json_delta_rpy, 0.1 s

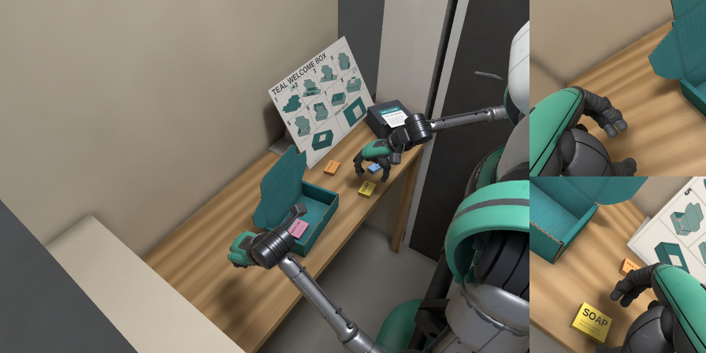R 375 -201 78, -2 -1 -100, 100 -1 -2, 54, tips 15 12 124, 24 81 126, 7 81 126, -10 40 66, -21 39 59. L 475 240 146, -1 -15 -99, -100 10 0, 32, tips 15 -24 124, 23 -71 126, 6 -71 125, -10 -40 66, -22 -39 59. Base. Camera 108 590 910, 47 -54 -70, -82 -55 -13

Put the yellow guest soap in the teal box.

{"right": {"position": {"x": 1.8, "y": 0.2, "z": -12.0}}, "left": {"grip": 0.34}}
